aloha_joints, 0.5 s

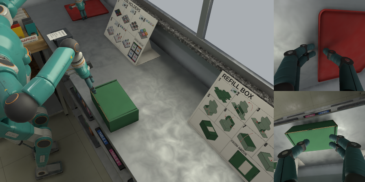R joints 76 104 -34 131 99 -84 -36, 418 -316 177, 24 0 -97, -1 100 0, 53, tips 0 -36 146, 12 34 147, -12 34 147. L joints 111 82 -117 58 110 -56 -93, 577 613 23, 13 21 -97, -3 98 21, 20, tips 0 18 145, 12 -20 146, -12 -17 146. Torso joints 390. Base. Camera 316 -1119 948, 26 65 -72, 93 -38 0
[1.938, 1.436, -2.041, 1.018, 1.919, -0.986, -1.620, 0.16, 0.000, 0.018, 0.145, 0.012, -0.020, 0.146, -0.012, -0.017, 0.146, 1.330, 1.810, -0.587, 2.290, 1.727, -1.468, -0.636, 0.42, 0.000, -0.036, 0.146, 0.012, 0.034, 0.147, -0.012, 0.034, 0.147, 0.390, 0.000, 0.000, 0.000]

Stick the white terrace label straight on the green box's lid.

[2.240, 1.644, -2.127, 1.399, 1.711, -1.057, -1.259, 0.20, 0.000, 0.022, 0.145, 0.012, -0.021, 0.147, -0.012, -0.020, 0.146, 1.331, 1.811, -0.586, 2.291, 1.728, -1.469, -0.636, 0.42, 0.000, -0.036, 0.145, 0.012, 0.035, 0.147, -0.012, 0.034, 0.147, 0.390, 0.000, 0.000, 0.000]
